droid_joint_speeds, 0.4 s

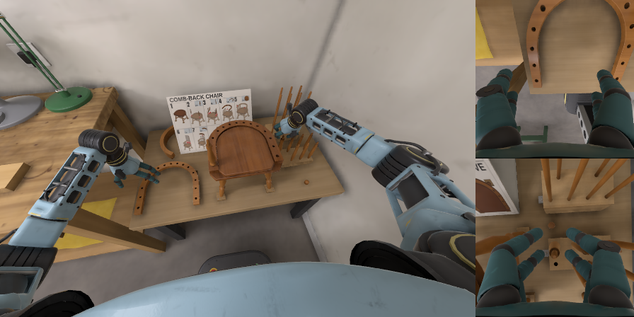R joints 57 45 -66 75 55 -61 122, 633 -302 168, 44 -1 -90, -2 -100 0, 31, tips 19 -24 131, 19 23 131, -19 23 131, -19 -24 131. L joints 25 44 -24 94 49 -101 110, 474 333 160, 0 0 -100, 0 -100 0, 112, tips 19 66 131, 19 -66 131, -19 -66 131, -19 66 131. Torso joints 628. Base. Head -8 54. Camera 126 -10 718, 58 -8 -81, -14 -99 0

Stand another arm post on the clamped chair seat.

[-0.05, -0.03, 0.00, -0.06, -0.03, 0.07, -0.01, 0.72, 0.000, 0.000, 0.000, 0.000, 0.000, 0.000, 0.000, 0.000, 0.000, 0.000, 0.000, 0.000, 0.00, 0.00, 0.00, 0.00, 0.00, 0.00, 0.00, 0.00, 0.000, 0.000, 0.000, 0.000, 0.000, 0.000, 0.000, 0.000, 0.000, 0.000, 0.000, 0.000, 0.000, 0.000, 0.000, 0.000, 0.00, 0.00]
